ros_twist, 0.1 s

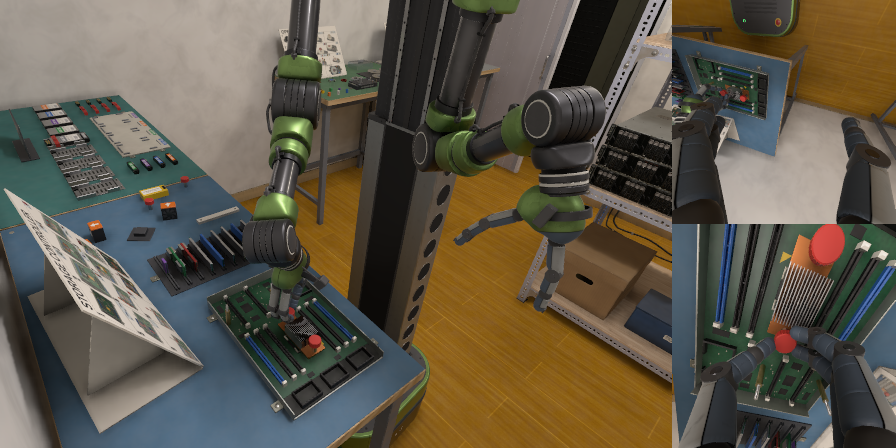R 407 100 57, 2 0 -100, 94 34 1, 15, tips 0 -17 145, 12 15 146, -12 15 146. L 257 431 305, 18 -26 -95, 4 97 -25, 126, tips 0 75 145, 12 -74 147, -12 -74 147. Base. Camera 805 569 702, -61 -55 -57, -70 71 7

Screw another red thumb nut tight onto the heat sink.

right_twist: {linear: {x: -0.001, y: 0.006, z: 0.001}, angular: {x: -0.01, y: 0.00, z: -2.07}}
right_gripper: {position: 0.000}
right_thumb: {thumb_x: 0.000, thumb_y: 0.000, thumb_z: 0.000}
right_index: {index_x: 0.000, index_y: 0.000, index_z: 0.000}
right_middle: {middle_x: 0.000, middle_y: 0.000, middle_z: 0.000}
left_twist: {linear: {x: 0.000, y: 0.000, z: 0.000}, angular: {x: 0.00, y: 0.00, z: 0.00}}
left_gripper: {position: 0.126}
left_thumb: {thumb_x: 0.000, thumb_y: 0.000, thumb_z: 0.000}
left_index: {index_x: 0.000, index_y: 0.000, index_z: 0.000}
left_middle: {middle_x: 0.000, middle_y: 0.000, middle_z: 0.000}
cmd_vel: {linear: {x: 0.000, y: 0.000}, angular: {z: 0.00}}
